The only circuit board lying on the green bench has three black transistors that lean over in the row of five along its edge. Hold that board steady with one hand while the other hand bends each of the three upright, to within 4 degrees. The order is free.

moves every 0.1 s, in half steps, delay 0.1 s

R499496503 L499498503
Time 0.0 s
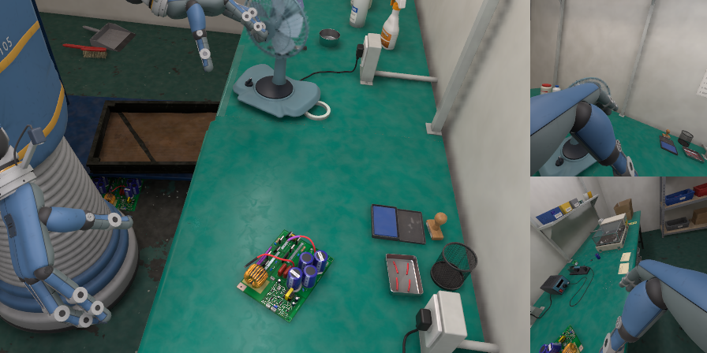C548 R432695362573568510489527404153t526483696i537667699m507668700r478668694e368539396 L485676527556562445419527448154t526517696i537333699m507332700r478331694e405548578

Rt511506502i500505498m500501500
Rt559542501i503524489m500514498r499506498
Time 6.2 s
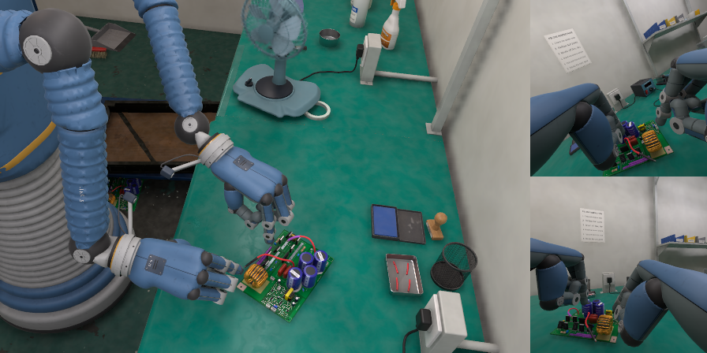C548 R490729380573565522563449442000t537570629i532577699m511570620r481564607e413606415 L511726402532589468423544546000t537430629i532423698m511430620r481435606e422619523

R514518508490492497500 L506524461503508492500e474594465
R507506506495496498500
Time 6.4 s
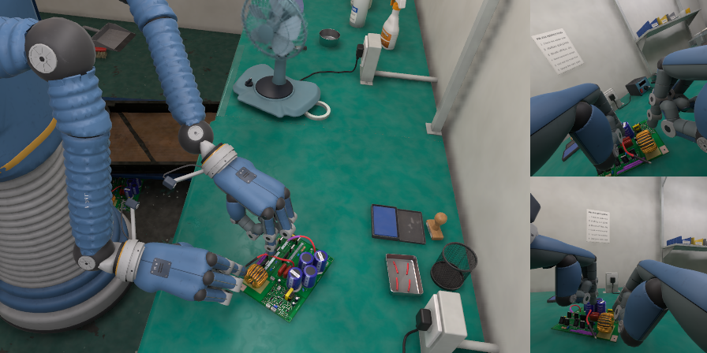C548 R492731381573565523565446447000t537570629i532577699m511570620r481564607e414610415 L512730397532590470425543550000t537430629i532423698m511430620r481435606e421627520

hold
L500494504
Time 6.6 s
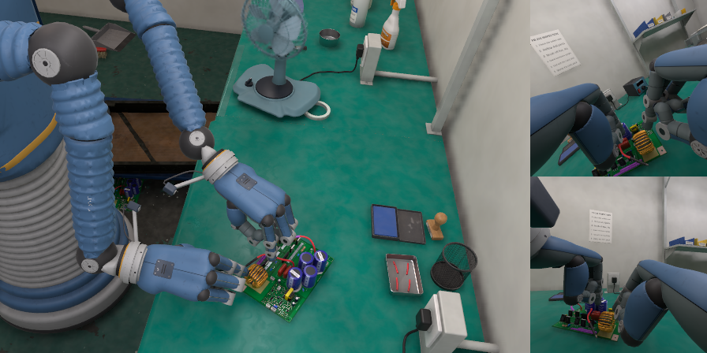C548 R493732381573565523565445448000t537570629i532577699m511570620r481564607e414612416 L512731395533590471426544551000t537430629i532423698m511430620r481435606e419631518

hold
L497498503498500501500
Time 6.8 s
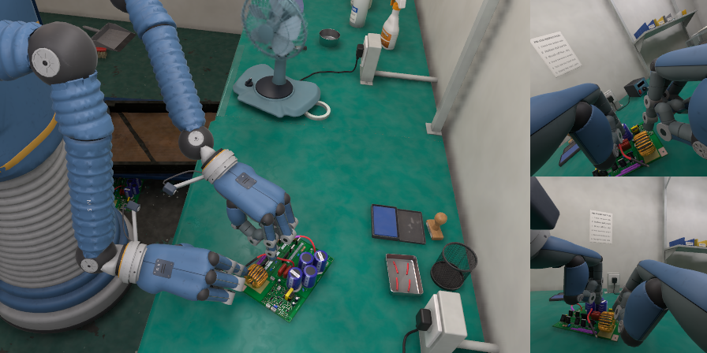C548 R493732381573565523565445449000t537570629i532577699m511570620r481564607e414612416 L512731395534589470426545550000t537430629i532423698m511430620r481435606e419632518

L497498503
hold
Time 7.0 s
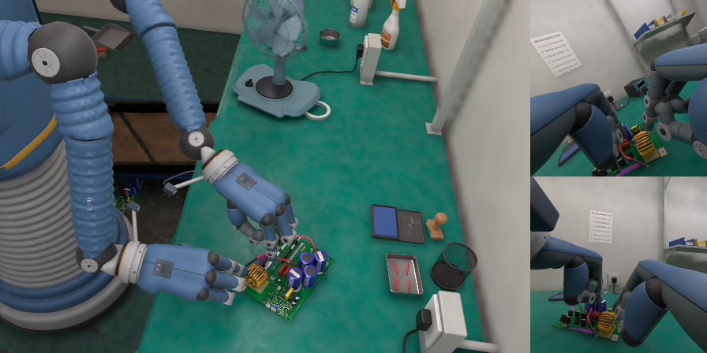C548 R493732381573565523565445448000t537570629i532577699m511570620r481564607e414612416 L512731395534589469426545550000t537430629i532423698m511430620r481435606e419632518

R497494503
R497492503
hold
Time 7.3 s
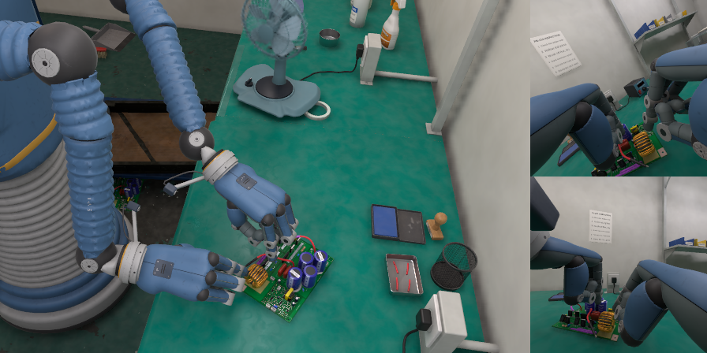C548 R493732381573565523565445448000t537570629i532577699m511570620r481564607e414612416 L512731395534589469426545550000t537430629i532423698m511430620r481435606e419633518

hold
hold
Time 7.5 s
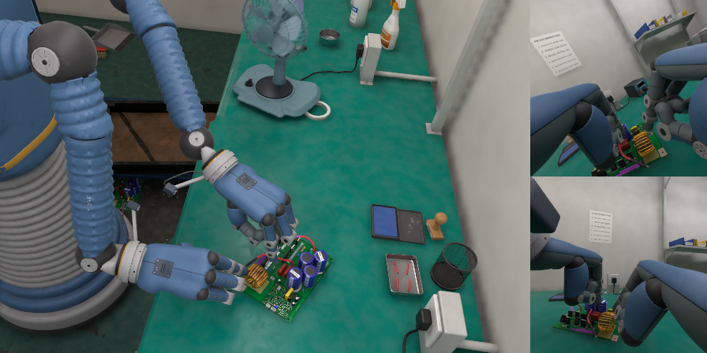C548 R493732381573565523565445448000t537570629i532577699m511570620r481564607e414611416 L512731395534589469426545550000t537430629i532423698m511430620r481435606e419633518

R499508503 L497502510
R499522503 L498510511
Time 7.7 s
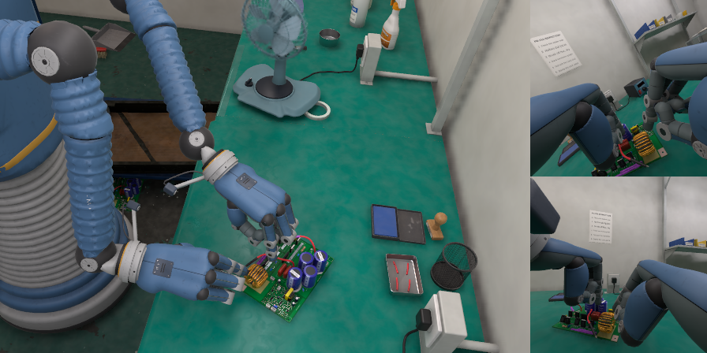C548 R493732381573565523565445448000t537570629i532577699m511570620r481564607e414611416 L512731395534589469426545550000t537430629i532423698m511430620r481435606e419633518

R497536503 L499520513
R498542505 L498524511
